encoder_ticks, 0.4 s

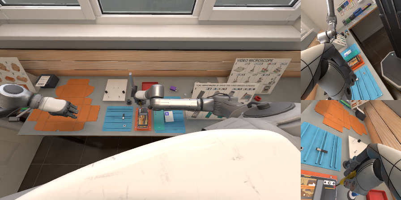R joints 23 38 -63 111 19 -50 26, 504 -70 115, 4 1 -100, 66 75 3, 4, tips 17 38 134, 26 58 135, 8 59 135, -11 38 70. L joints 53 79 -88 96 -38 57 67, 451 300 273, -6 -16 -98, 31 94 -17, 0, tips 23 -48 87, 19 -52 135, 6 -47 80, -11 -44 71. Torso joints 910. Base. Head -18 60. Camera 119 -19 829, 47 -16 -87, -31 -95 0
2309,2475,1327,3306,2266,1482,2341,4,17,38,134,26,58,135,8,59,135,-11,38,70,2650,2941,1050,3138,1620,2698,2809,0,23,-48,87,19,-52,135,6,-47,80,-11,-44,71,910,0,0,2048,1843,2730

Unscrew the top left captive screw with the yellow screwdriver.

2307,2472,1326,3296,2264,1489,2339,0,20,55,128,24,50,132,6,48,130,-11,38,70,2650,2940,1050,3136,1620,2699,2809,0,23,-48,87,18,-52,135,6,-47,80,-11,-44,71,910,0,0,2048,1844,2730
